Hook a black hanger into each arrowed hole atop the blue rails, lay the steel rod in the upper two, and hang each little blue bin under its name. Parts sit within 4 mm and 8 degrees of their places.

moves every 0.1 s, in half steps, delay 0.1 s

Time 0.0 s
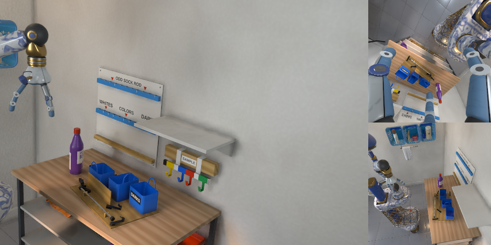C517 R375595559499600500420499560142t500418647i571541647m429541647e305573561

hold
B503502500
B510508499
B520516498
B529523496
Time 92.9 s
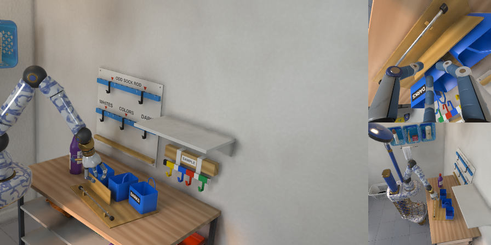C517 R409708649520595523559470575030t500477647i520512647m480512647e344584633

R500546442478530523500
R501532460483524516500
R501520475488516511500
R500510489
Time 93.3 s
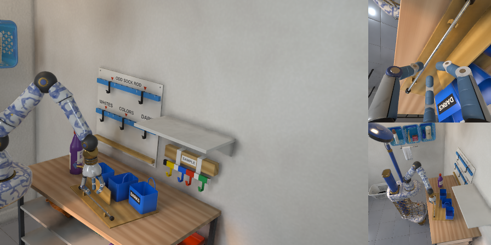C517 R409717637507599507576490564030t500477647i520512647m480512647e352591642

Re501506513
hold
hold
Rt500507500i505502499m495503499
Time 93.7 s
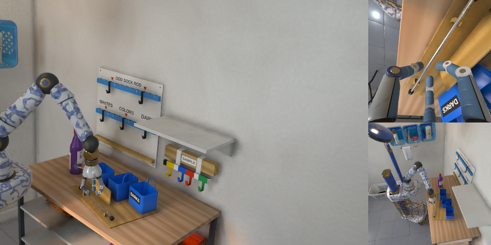C517 R409718637506600505577492563030t500477647i520512647m480512647e353593645

Rt500506501
Rt500507500i505503500m495503500
Rt500505500i507504501m493504501
Ri507504501m493504501
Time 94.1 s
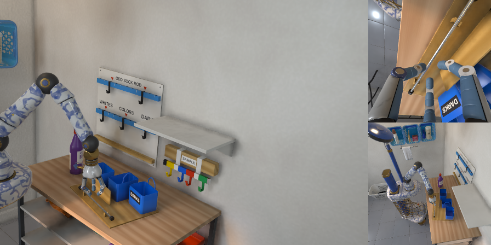C517 R409718637506600505577492563033t500484647i525514646m475515646e353593645

Ri507504500m493504500
Ri506504500m494503500
hold
hold
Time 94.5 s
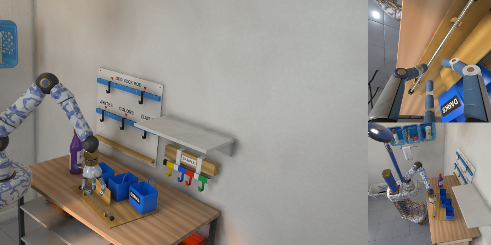C517 R409718637506600505577492563043t500487647i533519647m467519647e353593645

hold
hold
R503516503496500504500
R505534506494500508500e524534537
R507546507493500510500
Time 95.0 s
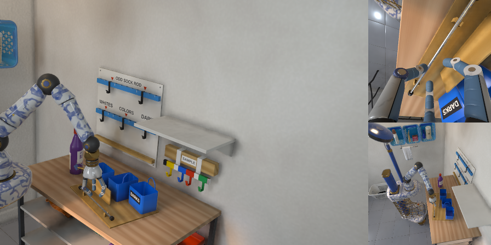C517 R409720637504600504577494563045t500487647i534520647m466519647e354594646

R505548506494500508500
R503544503496500504500
R500536500
R496524498
